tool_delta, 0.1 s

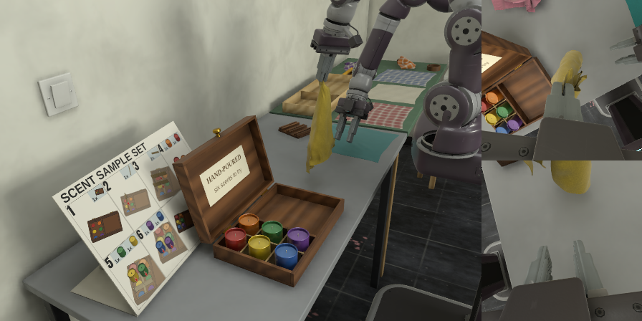R 304 532 1188, -35 84 -42, -77 0 63, 30. L 210 301 1101, -21 97 15, 95 17 25, 2. Base. Camera 650, -3 45 89, 100 6 0

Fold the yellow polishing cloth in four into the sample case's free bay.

R510493502499509502500 L500499500500500519501 B500500500
